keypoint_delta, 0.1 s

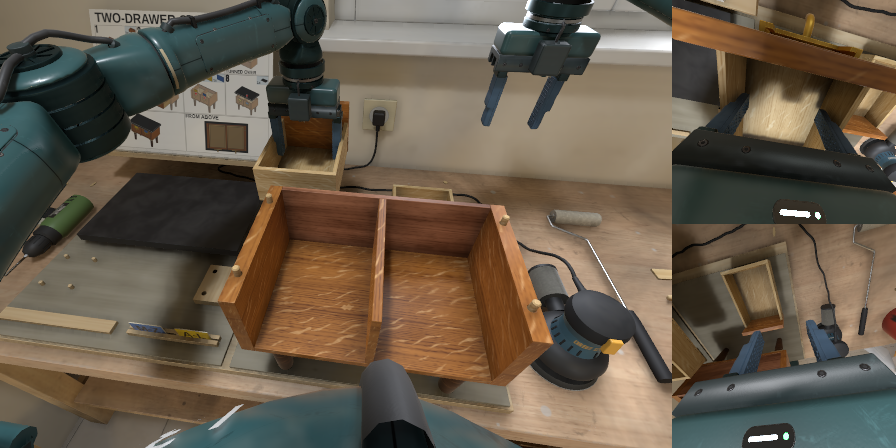R 270 226 456, 0 100 0, 99 0 -13, 60. L -51 310 503, 0 100 0, 99 0 -13, 92. Base. Head 8 45. Camera 539, 0 71 71, 100 0 0

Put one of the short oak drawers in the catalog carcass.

R500500499500500501500500501 L501447497517500493482500506 B500500500 E501500
